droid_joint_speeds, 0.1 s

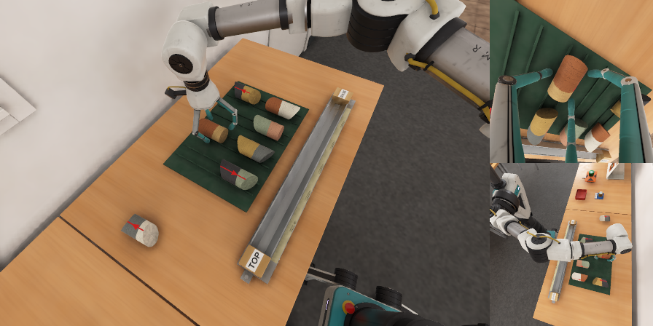R joints 111 36 -121 55 -76 80 -66, 715 -336 27, -3 -16 -99, -15 -98 16, 81, tips 0 -51 200, 39 23 200, -38 22 200. Torso joints 230. Base. Camera 445 49 584, 21 -46 -86, -92 -39 -1

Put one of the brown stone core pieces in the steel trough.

[-0.35, 0.42, 0.43, -0.13, 0.61, -0.17, -0.66, 0.54, 0.000, 0.000, 0.000, 0.000, 0.000, 0.000, 0.000, 0.000, 0.000, 0.000, 0.000, 0.000, 0.00]
